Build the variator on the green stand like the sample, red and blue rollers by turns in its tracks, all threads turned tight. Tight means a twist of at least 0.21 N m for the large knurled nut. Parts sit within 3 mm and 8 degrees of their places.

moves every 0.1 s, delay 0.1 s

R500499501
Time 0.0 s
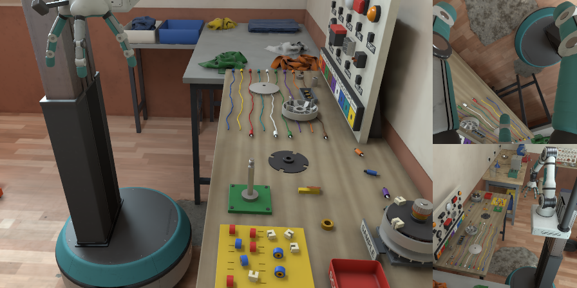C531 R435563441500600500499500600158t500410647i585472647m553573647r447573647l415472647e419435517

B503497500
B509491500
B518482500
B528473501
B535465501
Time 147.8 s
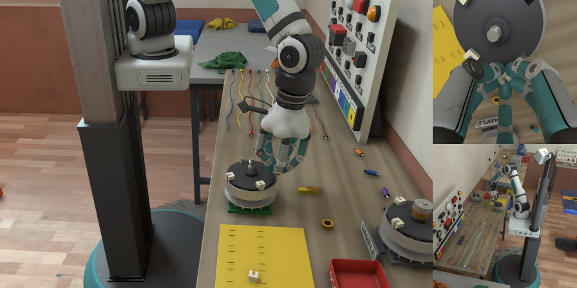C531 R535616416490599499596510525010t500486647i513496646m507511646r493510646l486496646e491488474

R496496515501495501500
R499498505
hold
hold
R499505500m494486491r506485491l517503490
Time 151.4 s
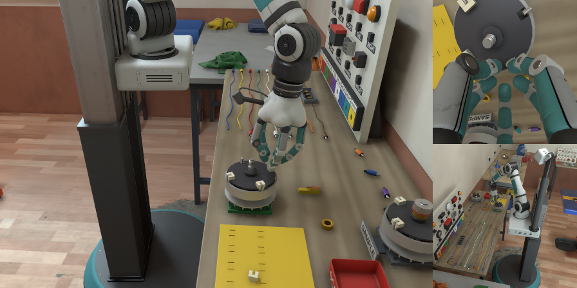C531 R533612417489599497593511534022t500481647i518494647m511516646r489515647l482494647e488485478

R486507449500475499500
R486506447499472499500
R486506448499471499500
R486506448498470500500
R486506448498469500500
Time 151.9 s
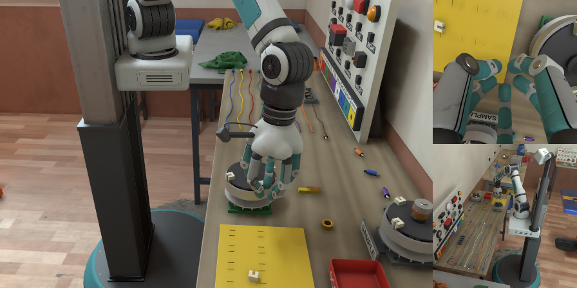C531 R526615389493600494569509572022t500481647i518494647m511516646r489515647l482494647e487493464

R486506449498470500500
R487507454498477500500
R489508461498484500500
R493512476498492500500
R497516490499497500500
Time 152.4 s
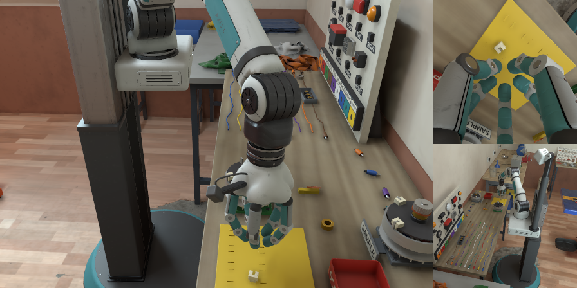C531 R519620362497599489528511595022t500481647i518494647m511516646r489515647l482494647e485507450

R499510498
hold
R500499501
R500499501
R500500501
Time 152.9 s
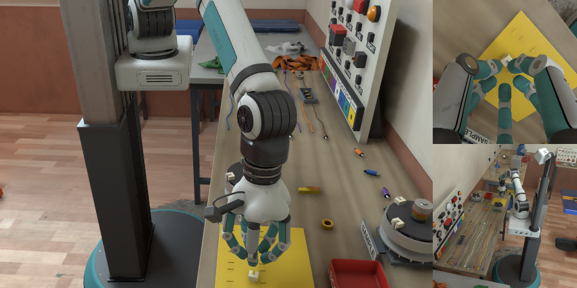C531 R519625359497599489525512596022t500481647i518494647m511516646r489515647l482494647e485510447

R499507501
R500516502
R500521502
R500522501499500500500
R499519501
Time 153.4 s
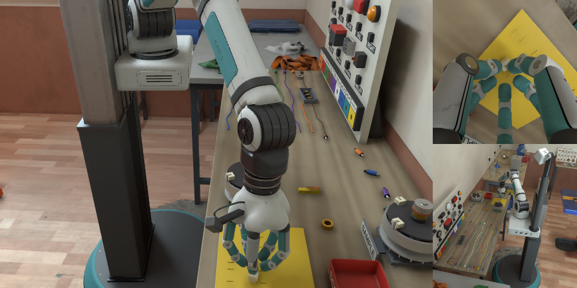C531 R519631360497599489525512596022t500481647i518494647m511516646r489515647l482494647e486514445

R499515501t500502500i498501500m499499500r501499500l502501500
R499508501t500505500i495502500m497496500r503496500l505502500
hold
R500499501t500505500i495502500m497496500r503496500l505502500
Rt500501500i499500500r501499500l501500500
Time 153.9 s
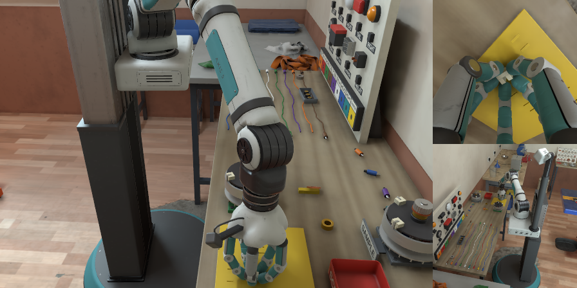C531 R519638360497599488525512596016t500484647i516495647m509513647r491513647l485495647e487517444

Rt500505497i492502495m496494496r504494496l508502495
Rt500509494i485504491m492489492r508488491l515504491
Rt500513492i481506487m490485488r511484488l519506487
Ri482506489m491486490r509486490l518505489
Ri482505489m492487491
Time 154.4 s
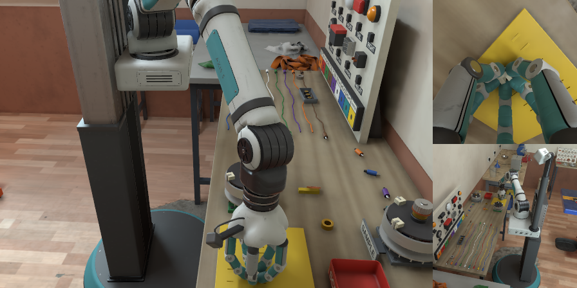C531 R519638360497599488525512596011t500486646i514496646m507511645r493511646l486496646e487517444

hold
R499497501m493487491l518504489
R499485502
R499471506500499500500
R499461520500496500500
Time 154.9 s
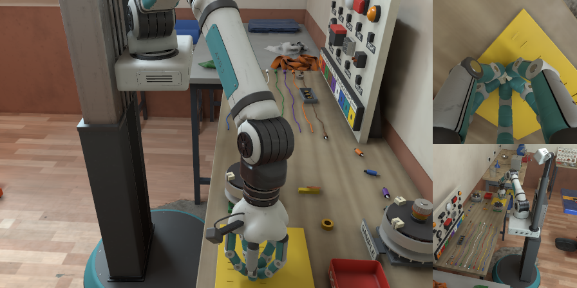C531 R519634360497599488525513596010t500486646i514496646m507511645r493511645l486496646e486516444

R498458534501492500500i482504489r507486491
R498465546501489500500
R498476555501488500500
R498481558500487500500
R498482559500486500500
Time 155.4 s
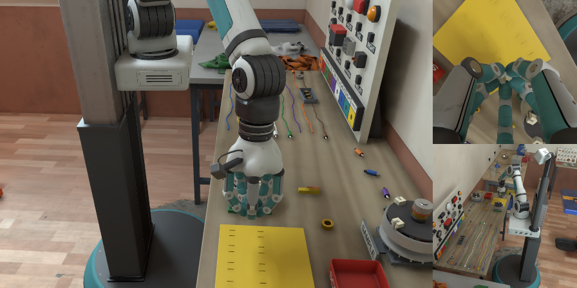C531 R518617382500599488508512599010t500486646i514496646m507511645r493511645l486496646e483494460

R497483559501485500500
R497483559501485500500i482503489m494487492r506486491l518503489
R498482559501485500500
R498484557500485500500
R498495550500487500500
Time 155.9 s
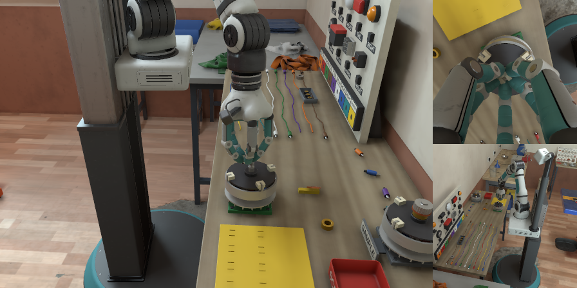C531 R517607415503599488480513597010t500486646i514496646m507511645r493510645l486496646e476477483

R498506540501490501500
R499517524501494501500
R500523510501497500500
R500516503
hold
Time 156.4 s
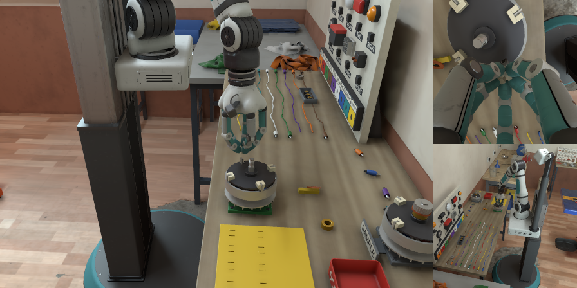C531 R517614430504599488467512593010t500486646i514496646m507511645r493510645l486496646e474474491

Ri481504489m495487493r505487492l519503489
hold
R500500500
R500505500
R500510500499501500500
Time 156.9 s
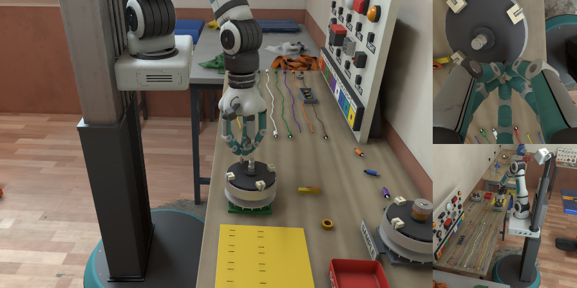C531 R517614430504599489467512594010t500486646i514496646m507510646r493510645l486496646e474475490

R499510500
R499508500
R499505500
R500503501
R499503501
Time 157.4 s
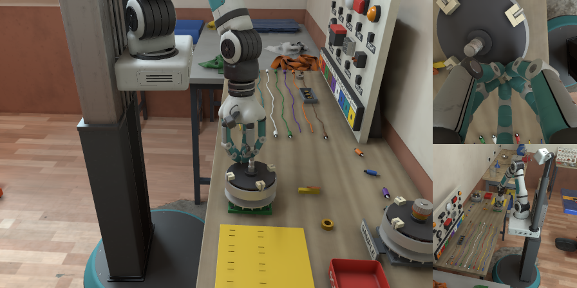C531 R517619430504599488468513594010t500486646i514496646m507510646r493510645l486496646e477476487

R499504501
Rt500513492i481503488m496487492r504487493l519504488
hold
hold
hold
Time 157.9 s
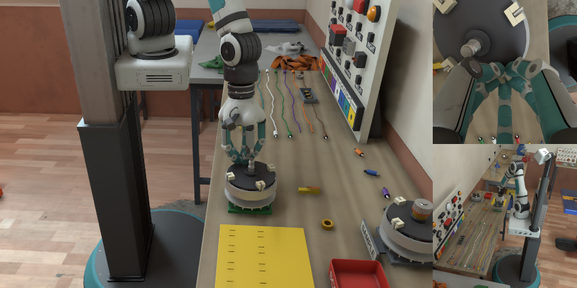C531 R517620430504599488468513594010t500486646i514495646m507510646r492510646l486496646e477477486

hold
R500500500
hold
R500500500
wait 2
R500500500t500507497i490501495m498494497r502494497l510502495
R500501500t500499500i499500500m500499500r500499500l501500500
Ri501500500m500501500r499500500l499500500
Rr499500500
Rt500500499i500500499m500500499r499501499l500500499
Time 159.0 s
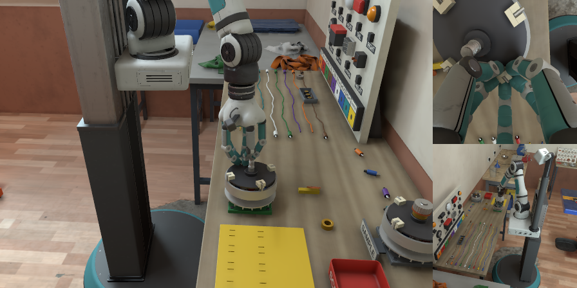C531 R517621430504599488468513594014t500484647i515495647m508512646r492512646l485495647e478477486

Rt500499499i501500499m501500499l499500499
Rt500497499i503499499m502502499r498502499l497499499
Rt500497500i503499500l497499500
R499498500t500499500
R499496500l498499501
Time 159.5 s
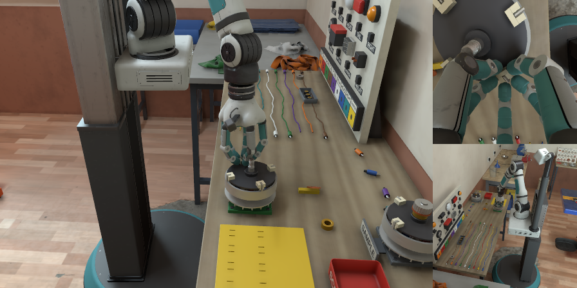C531 R517621430504599488468513594019t500481646i518494646m510514645r490514645l483495646e478477486

Rm501501501
Rt500500501m501501501r499501501
Rm501501501r499502501
Rt500499501m501501501
R500497500t500498500i502499500m502502500r498503500l498499500
R500485500501501500500t500494500i505498500m504505500r497505500l495498500
R502472499501505499500t500493500i506498500m504506500r496506500l494498500
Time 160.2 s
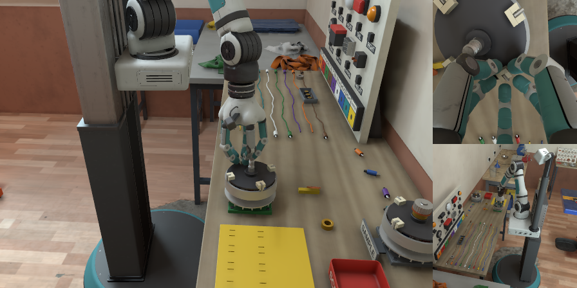C531 R517620430504599488468513594023t500480647i519494646m511515646r488516646l481494646e477476487

R509464493501516498500
R517464486502527498500
R527481479504537497500
R534500473505543497500
R536514471504546497500
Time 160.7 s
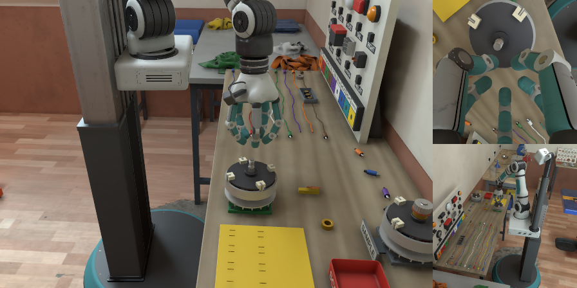C531 R524604424504599490506510599037t500473647i525492646m515521646r485522646l475492646e475475490

R535520472503547497500
R534522474503547498500
R533521474503547498500
R533521474503547498500
R533521474503546499500
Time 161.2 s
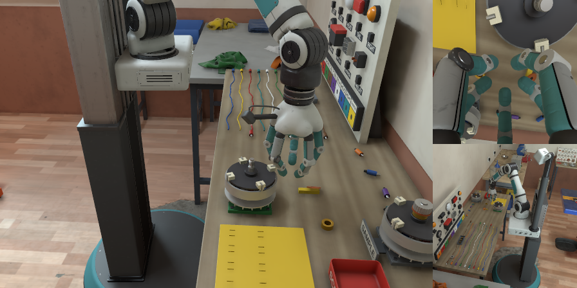C531 R544615408501600496582502558037t500473647i525492646m515521646r484522646l475492646e492489473

R534522474502542499500
R532523475501536499500
R522523483501523500500
R510521491500510500500
R503512497499503499500
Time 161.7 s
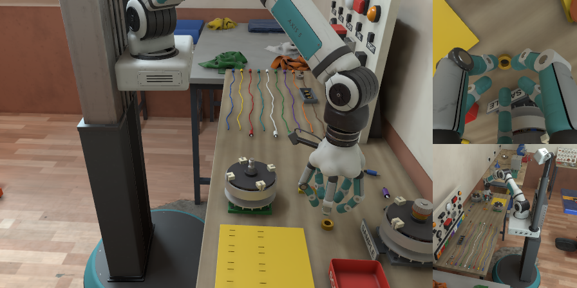C531 R561628395499600501600501491037t500473647i525492646m515521646r484522646l475492646e505510460

R500503500
hold
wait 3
R499498501
hold
R499498501
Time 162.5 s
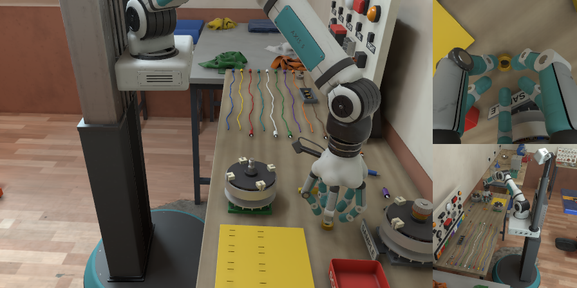C531 R562631394500600500599500489037t500473647i525492646m515521646r484522646l475492646e506513459

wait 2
R498507501t500502500i499500500m500499500r500499500l501501500
R498516502t500502499i498501499m499498499r501498499l503501499
R498518501500501500500t500505498i493502497m496494497r504494497l507502497
R499515501t500502500i498501500m499498500r501499500l502501500
R499508501t500503501i498501501m499498501r501499501l502501501
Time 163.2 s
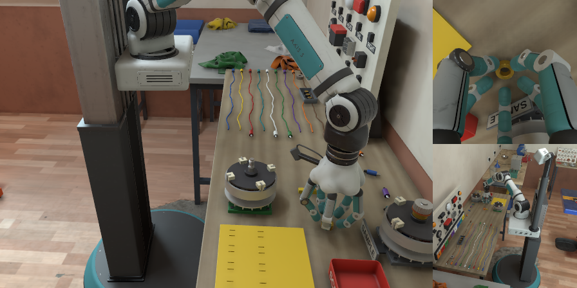C531 R562637395500600500599500488032t500476646i522493645m514519645r486520645l478493646e507516457

R499503501t500502501i499500502m499499502r500500502l501500502
Rt500504500i497501501m498498501r502498501l503501501
Rt500505500i496501500m497497500r502497500l505501500
Rt500505500i495502500m497496500r503496500l505502500
Rt500499500i495502500m500499500r503496500l503501500
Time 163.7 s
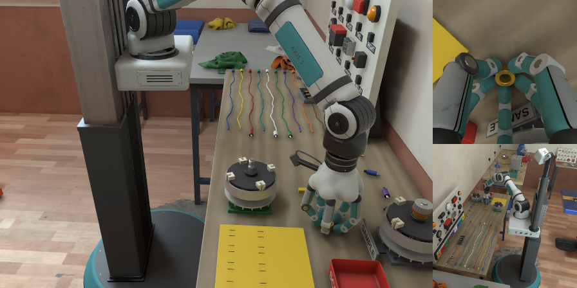C531 R562640394500600500599500488025t500481647i519494647m512517647r487518647l481494647e507517457

Rt500502499i498501499m499498499r501499500l503501499
Rt500505497i494502496m496494496r503496497l507502496
Rt500509496i490503493m493490494r506492494l512503493
Rt500510495i487504492m491488492r507490493l514504492
R499497501t500509496i488504493m492489493l513504493
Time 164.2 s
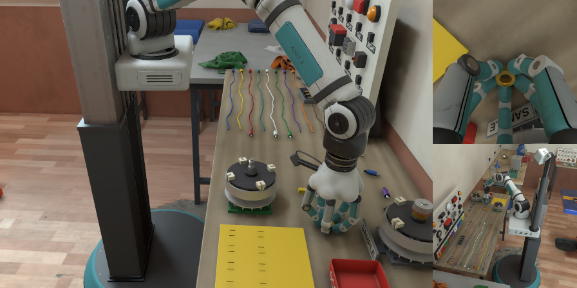C531 R562640394500600500599500488021t500483646i518494646m511516647r489516646l483495647e507517457

R498486502
R496474503
R489463506
R480458511
R469461517
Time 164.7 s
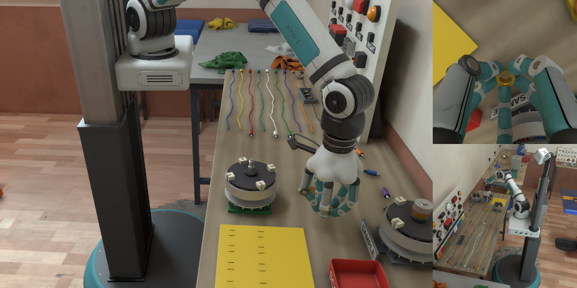C531 R559628396500600500599500488021t500483646i517495646m511516646r489515646l483495647e504510460

R461468522
R458473524
R457476524
R456478524501500501500
R457478524
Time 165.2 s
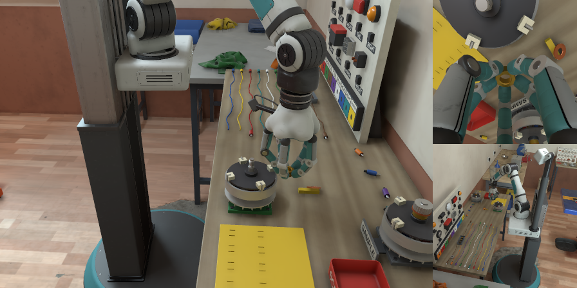C531 R537612408500600499599500488021t500483646i517495646m511516646r489515646l483495647e489489471

R463482521
R470488517
R481500510
R491510505
R497509502500500501500
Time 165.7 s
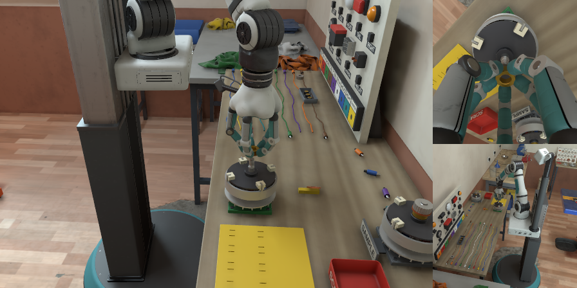C531 R521607417500600500599500488021t500483646i517495646m511516646r489515646l483495647e478479482

hold
Ri488503494r507491494
hold
R500500500
R500505500
R499510500
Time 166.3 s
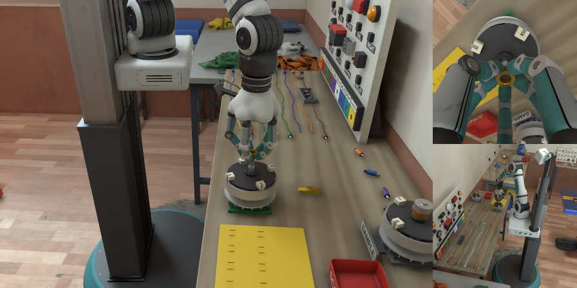C531 R521609417499600500599501488021t500483646i517494646m511516646r489515646l483495647e479479481

R499513500
R500512501
R500512501
R499512501t500507497i491502496m493492495r506494496l510503495
R499507500500499500500t500502499i497501499m498497499r502498499l503501499
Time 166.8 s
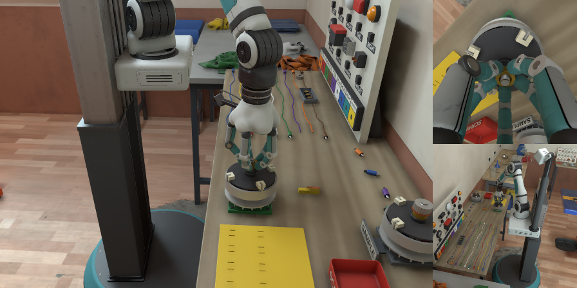C531 R521616417499600500599501488021t500483646i517494646m511516646r489515646l483495647e481482477

R499502500t500499500i501500500m500501500r499500500l499500500
Rr499500500
Rm500501499r499500499
Rt500499499i501500499m501500499r500501499l499500499
Rt500497500i503499500m502502500r499502500l497499500
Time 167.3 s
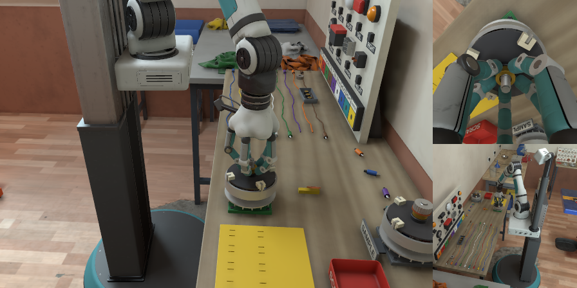C531 R521618417499600500599501489025t500481647i519494647m512517647r488517646l481494647e482483476

Rt500494500i505498500m503504500r497505500l494498500
Rr497504501l495498500
Rt500499500i500499500m499500500r500500501l499499500
R500492501t500499500i501500500m500501500r499501500l499499500
R500480501t500499500i501500500r500499500
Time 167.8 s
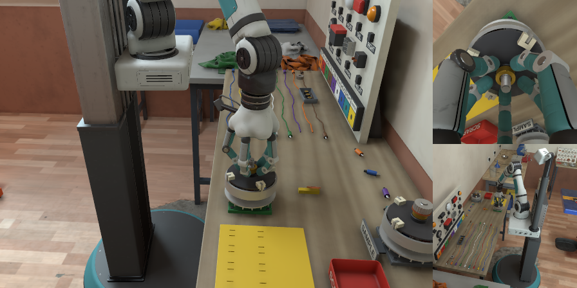C531 R521618417499600500599501489034t500476647i523492647m515521647r485521647l477492647e482483476

R503473502499500500500r499500500
R508472504498499500500m501500500
R518484509494496501500
R529502513490492501500
R537516516486490502500
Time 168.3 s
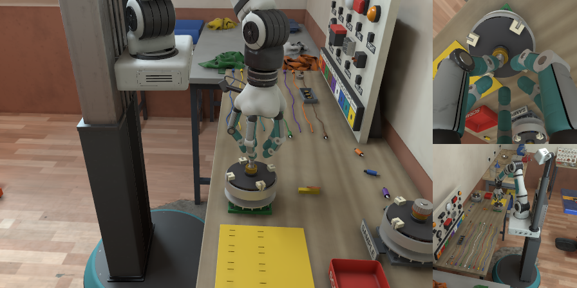C531 R525607418498600495600501491035t500475647i524492647m515521647r485520647l476492647e480478483

R542522518483488503500
R545524520482487503500
R545525520483487504500
R543525519484489504500
R540525516485490503500
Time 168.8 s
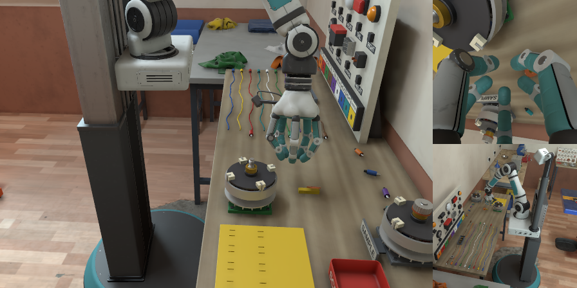C531 R548618427496594465599509513035t500475647i524492647m515520647r485520647l476492647e495483488

R529524512489493503500
R515522506495497501500
R504515502498499500500
R500506500
hold
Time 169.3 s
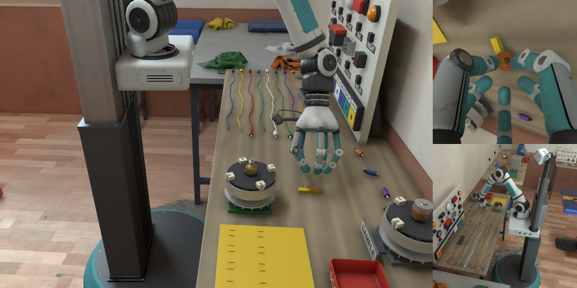C531 R562631432497587450596516521035t500475647i524492647m515520647r485520647l476492647e511493489

hold
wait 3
R498499499
hold
hold
R499501500
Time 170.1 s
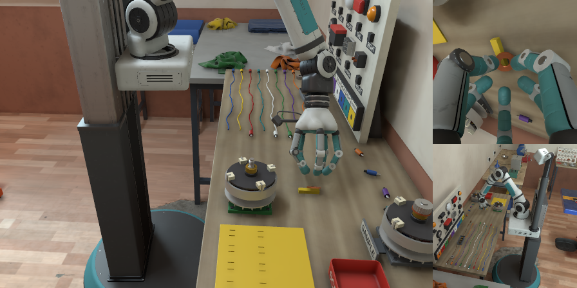C531 R562631432497587450596516521035t500475647i524492647m515520647r485520647l476492647e511494489

R499507496
R499513492
R499515491
R499512493
R498507496
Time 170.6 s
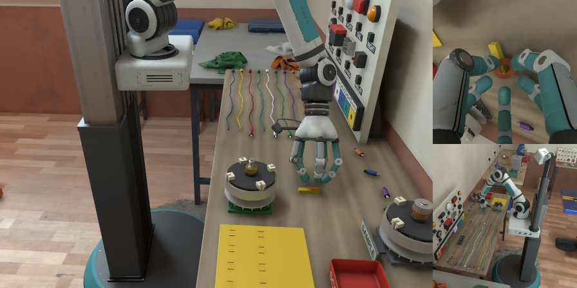C531 R562636429497587450596516521035t500475647i524492647m515520647r485520647l476492647e513497486

R499503498
R499501500
hold
Rt500502500i500501501m500500501r502499500l502501500
Rt500505500i497502501m498498501r504496500l505502500
Rt500505500m498497501l505502500
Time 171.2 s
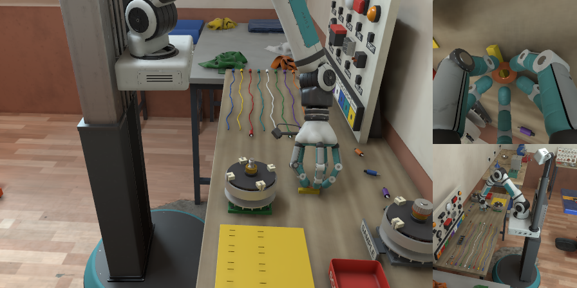C531 R562638428497587450596516521033t500475647i523492646m514519646r485520647l476492647e514499485

Rt500505500i496502501m498497501r503495500l506502500
Rt500505500i496502500m498496500r503495500l506502500
Rt500505500i495502500m497496500r500499500l501500500
Rt500505500i494502499m497495500l500500499
Rt500505500i494502499m498497500
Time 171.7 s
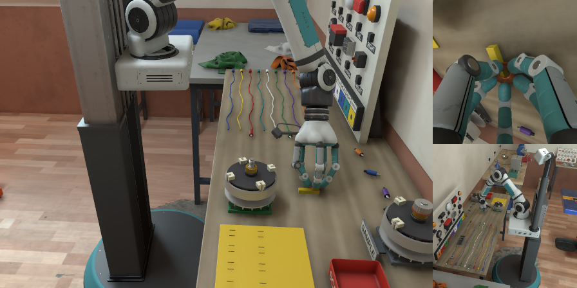C531 R562638429497587450596516521020t500483647i518494647m511515647r489515647l482494648e514498486

Rt500502499i497501499m499497499r502498499l504501499
R499501498t500502498i496502497m498496497r503496498l505502498
Rt500502498
hold
Ri495501498
hold
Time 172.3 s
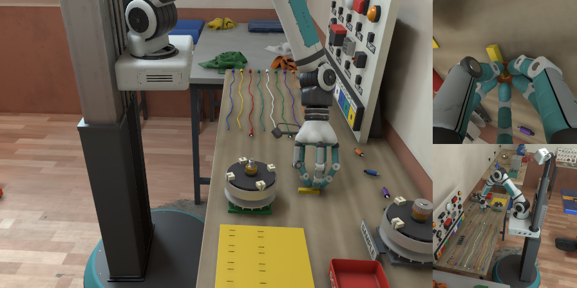C531 R562638429497587450596516521019t500484647i518495647m511514647r489515647l482495647e514498486

hold
R499497499
R498492499
R497481499501500499500
R495470499503500499500
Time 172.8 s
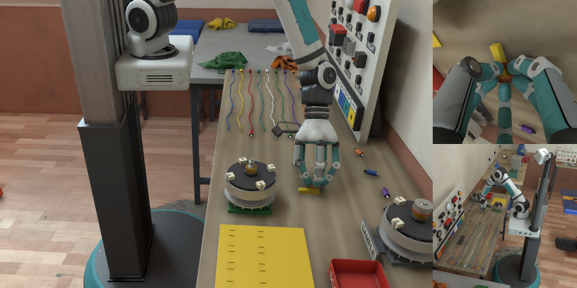C531 R561636428497587450596516521019t500484647i517495647m511514647r489515647l482495647e513498486

R486461496508500499500
R475458492513500500500
R464463488516500500500
R457471487518500499500
R452475485519500499500
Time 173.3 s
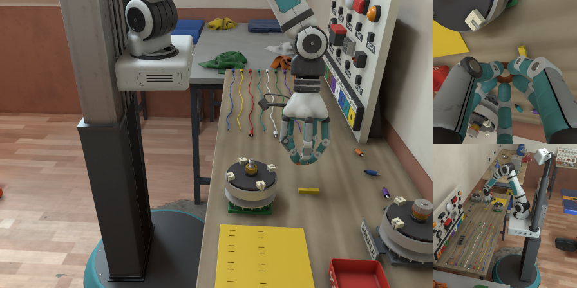C531 R549616425498595469597510524019t500484647i517495647m511514647r489515647l482495647e496484487

R449476484519500499500
R451479485517500499500
R457482487513500500500
R469493491508500500500
R483507496504500500500
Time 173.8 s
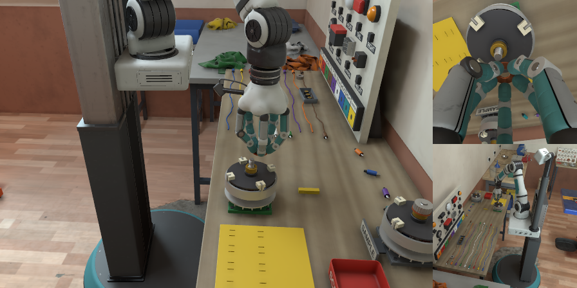C531 R524605418500600498597500525019t500484647i517495647m511514647r489515647l482495647e479478483

R493511499
R498505500
hold
hold
hold
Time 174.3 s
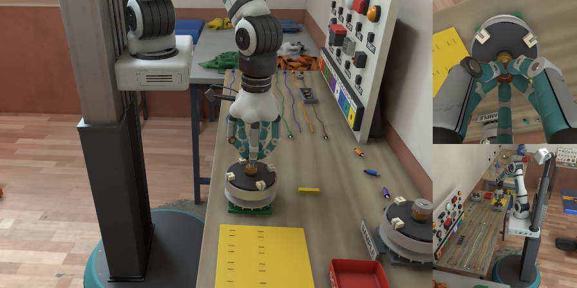C531 R521609417500600501597500525019t500484647i517495647m511514647r489515647l482495647e478479481

hold
hold
R500500501
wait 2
R499500501
R499504501
R499509500500499501500
R500512500
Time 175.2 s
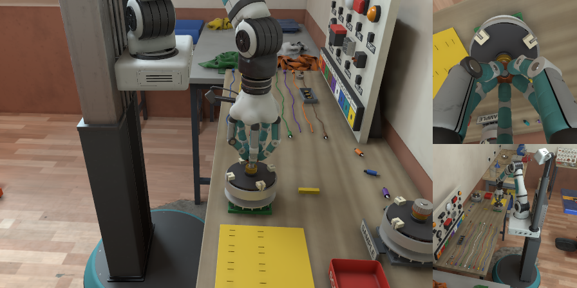C531 R521610417500600501597500525019t500484647i517495647m511514647r489515647l482495647e479480480

R500511500500500500500
R499507501t500500499i497500498m499498499r501499499l502500499
R499502501t500496499i502499498m501502499r499502499l498499499
Rt500493500i505498499m503504500r497504500l496498500
Rm503505500r497504500l495498500
